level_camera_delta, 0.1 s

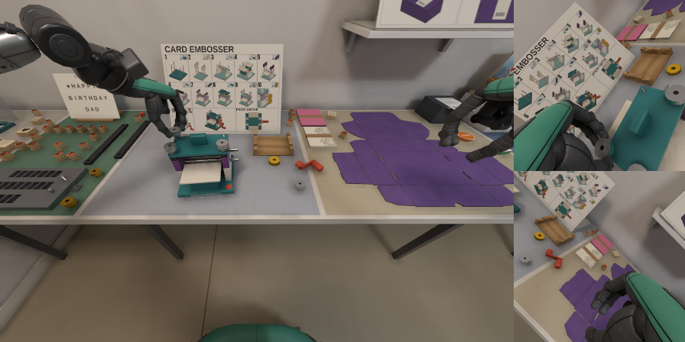R 338 174 223, 0 100 0, -20 0 98, 24, tips 15 27 125, 23 66 126, 6 67 126, -10 41 66, -21 39 59. L -207 236 373, 1 100 -1, -41 0 -91, 20, tips 15 -27 124, 23 -63 126, 6 -62 125, -10 -43 56, -22 -41 51. Base. Head 0 32. Camera 387, 0 72 69, 100 0 0

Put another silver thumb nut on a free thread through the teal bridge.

R500500500500500500501t500500500i500500500r500500500l500500499 L500503499500500500485t501488497i499507498m500505498r500500500l500500500 B500500500 E501500
